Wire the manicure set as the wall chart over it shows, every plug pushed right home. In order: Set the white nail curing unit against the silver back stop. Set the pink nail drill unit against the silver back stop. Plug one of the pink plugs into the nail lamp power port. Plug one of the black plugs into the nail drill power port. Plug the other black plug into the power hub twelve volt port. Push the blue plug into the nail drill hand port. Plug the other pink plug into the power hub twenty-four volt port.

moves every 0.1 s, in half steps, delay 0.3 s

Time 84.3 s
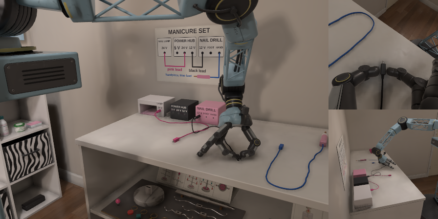C515 R557603457495580441401490495012t500480658i530625657m500516660r470625657e533477410

Rt500510493i500493506m500482488r500493506
Rt500514490i500493506m500474482
Rt500514491i500492506m500476484r500492506
R500490500t500515491i500492506m500476485r500492506
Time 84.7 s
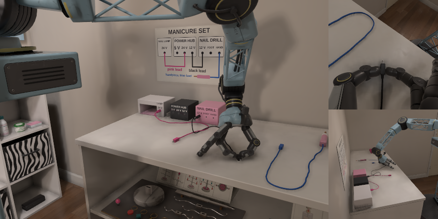C515 R557603457495580441401490495008t500482657i530624658m500514660r470624658e533477410

R502472500i500492506r500492506
R495452513498496500500i500492505r500492506
R481438537498488502500i500492505r500492505
R465446563495472505500i500492505r500492505e491470545
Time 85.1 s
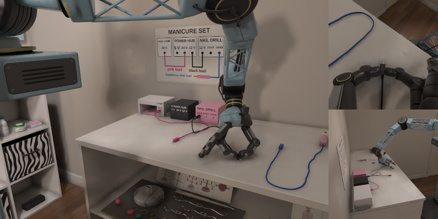C515 R557602457494580441401489495006t500483657i530614665m500512659r470616664e533475409

R458464579492452509500i500492505r500492505
R455484583492440511500i500492504r500492505
R456490579490436510500r500492505
R457490573490436510500
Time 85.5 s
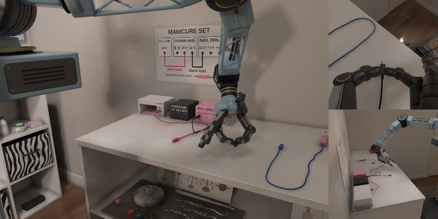C515 R552590468504579438404486476006t500483657i530603672m500512659r470606671e531469418

R457492573490436510500i500496502e480488563
R459492574492436511500
R460494572492438511500r500500499
R460494572492438511500
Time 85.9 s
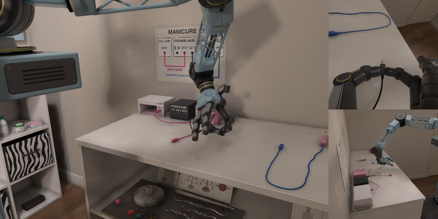C515 R545588482524576439422477441006t500483657i530598675m500512659r470599675e527466433

R460498572492436511500
R460498570490436508500r500497501e479490545
R460500570487436502500
R458502569488436498500
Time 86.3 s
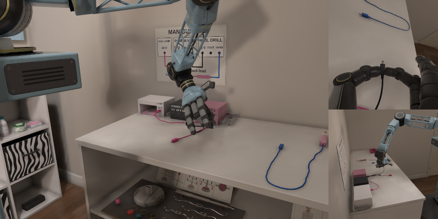C515 R536587499546575452463467413006t500483657i530595677m500512659r470598675e522462444

R458504569489436496500
R460504570489436494500
R462508568487436493500
R460510568487436493500e471494543
